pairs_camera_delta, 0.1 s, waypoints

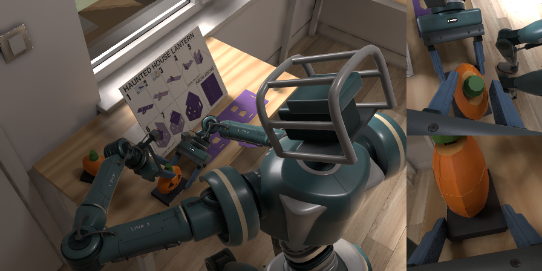R -82 142 1344, -52 86 -2, -79 -47 39, 75. L -109 103 1245, 57 28 77, 42 70 -57, 44. Base. Camera 1139, 1 -65 -76

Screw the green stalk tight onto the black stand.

R: position x=+0 y=-1 z=-1 rotation rx=-0.1 ry=+0.7 rz=+0.5 grip=-10 | L: position x=+0 y=+0 z=+0 rotation rx=+0.0 ry=-2.0 rz=-1.9 | base forward=+0 left=+0 turn_left=+0.0
